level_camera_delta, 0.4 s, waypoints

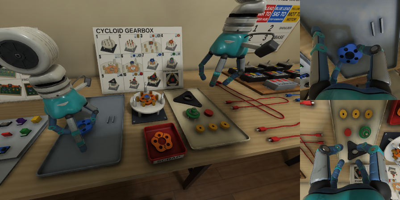R 210 147 298, 0 100 0, -82 0 58, 48, tips 0 -31 123, 31 0 123, 0 31 123, -30 0 123. L -212 254 194, 0 100 0, 85 0 53, 51, tips 0 30 123, 83 0 119, 0 -35 123, -85 0 117. Base. Head -10 38. Camera 285, 0 62 79, 100 0 0

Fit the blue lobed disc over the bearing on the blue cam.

R500501499500500500499i501500500m500501500r500500500 L500487500499501500486t500477490i503500498m500532486r505500503 B500500500
